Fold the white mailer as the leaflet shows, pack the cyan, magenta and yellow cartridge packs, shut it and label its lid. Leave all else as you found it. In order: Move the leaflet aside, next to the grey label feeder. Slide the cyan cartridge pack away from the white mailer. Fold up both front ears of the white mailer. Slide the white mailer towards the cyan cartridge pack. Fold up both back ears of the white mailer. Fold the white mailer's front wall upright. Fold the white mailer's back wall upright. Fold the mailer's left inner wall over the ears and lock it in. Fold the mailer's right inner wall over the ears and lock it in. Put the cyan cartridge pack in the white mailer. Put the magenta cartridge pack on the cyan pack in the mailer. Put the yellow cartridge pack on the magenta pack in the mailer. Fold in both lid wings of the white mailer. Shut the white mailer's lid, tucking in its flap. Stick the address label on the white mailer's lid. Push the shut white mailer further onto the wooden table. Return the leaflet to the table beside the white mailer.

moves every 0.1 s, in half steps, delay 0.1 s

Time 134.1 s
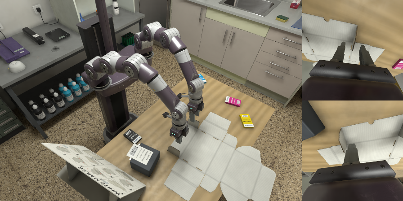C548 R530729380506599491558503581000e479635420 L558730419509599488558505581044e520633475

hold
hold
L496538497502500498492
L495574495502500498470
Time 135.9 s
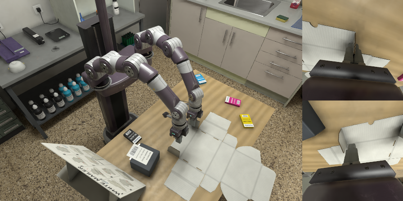C548 R530728380506599491558503581000e478634420 L558746419507599490558504581006e523645471

R491486480495504493500 L509496520
R492494476495504493500 L516496533
R490496474493504493500 L524496545
R490496474493506493500 L530498550
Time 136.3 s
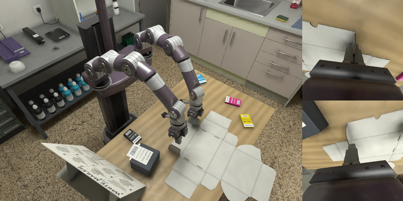C548 R529725377510599489560503580000e476632419 L560746423507599490558504581006e525643473

R490496474493506493500 L532498550
R490498474493504493500 L530498550500502498500
R489496474493504493500 L527498552500504498500
R489496474495506493500 L521498553500506500500
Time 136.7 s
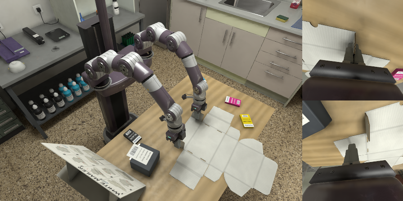C548 R527725370514598483563504577000e474631417 L566746433507599489559504581006e529640478

R490496474495506493500 L515498552500506500500
R493496484 L507498540500506500500
L499498526502506500500
R498498502498500500500 L497498516
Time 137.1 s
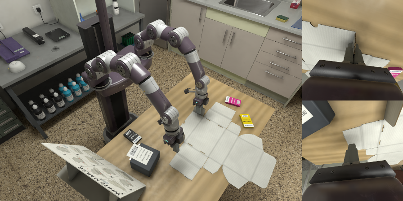C548 R526724365518596480566503575000e472630416 L570746443507599488563505578006e532637484

hold
R500498502
hold
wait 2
L494498509498502500500
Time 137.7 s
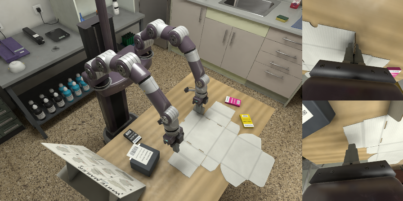C548 R526724365518596479566504575000e472630416 L570746445506599489564504577006e532637485

L488498520498504500500
L480498533500506498500
L473498540500508498500
L466498543500508500500
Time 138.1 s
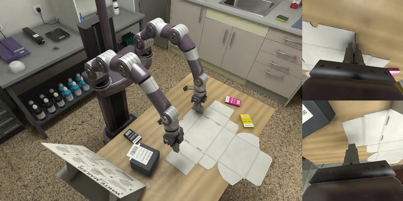C548 R526724365518596479566504575000e472630416 L568746448507599489566504575006e531634486

L464498542502508502500
L464500544502508500500
L466500545500508500500
L465498547500506500500
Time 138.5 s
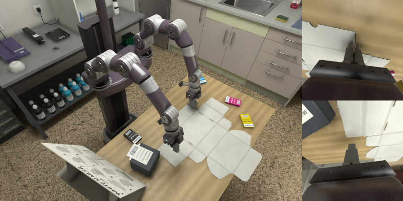C548 R526724365518596479566504575000e472630416 L561746457506599488570504571006e528630490

L469500549500506500500
L474500554500506500500
L478500557
L485500560502504500500
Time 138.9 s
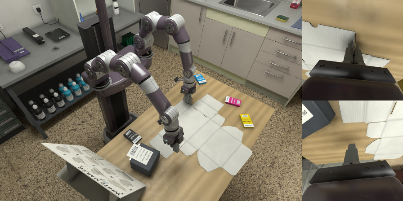C548 R526724365518596479566504575000e472630416 L554746467506599488574504567006e526626496

L495502560
L501502549500502500500
L504504535
L503504519
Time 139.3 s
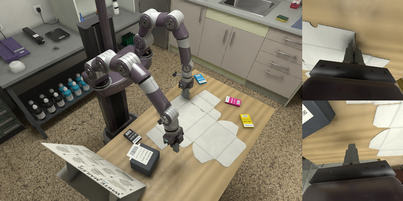C548 R526724365518596479566504575000e472630416 L553746479505599488575504566006e526624502

hold
hold
R500530502 L500492502500500500516
R498560502 L500478502500500500517
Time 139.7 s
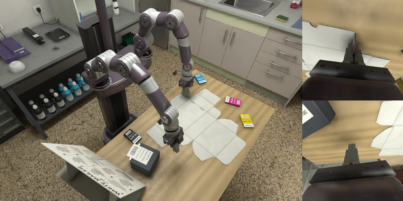C548 R526725365518596479566504575000e472630416 L553746481505599488575504566006e526624504

R498568502 L502450500
R498556500 L500430498
R498532502 L513432486500498498500
R495512503 L528450468499496496493
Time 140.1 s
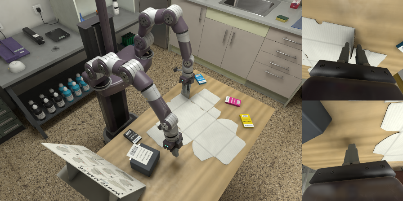C548 R526737365518596479566504575000e475638413 L554737481505599488575504566023e523617506

L550474446497496493500
L565490432497494491493
R500498500 L572496426497492491500
L570498425496492491497
